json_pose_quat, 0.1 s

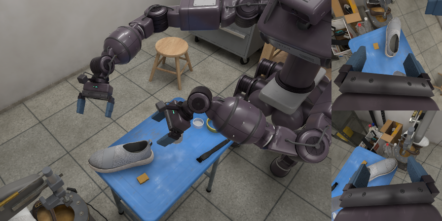R 968 -387 238, 67 46 -58, 57 -82 1, 94. L 863 -159 240, 58 -43 -69, -56 -82 4, 94. Camera 1227 224 894, -49 -48 -73, -70 72 0
{"right": {"position": [0.968, -0.387, 0.238], "rotation": [0.133, -0.847, -0.266, -0.440], "gripper": 0.094}, "left": {"position": [0.863, -0.159, 0.240], "rotation": [0.135, 0.881, -0.264, 0.369], "gripper": 0.094}}

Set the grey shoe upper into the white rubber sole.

{"done": true}
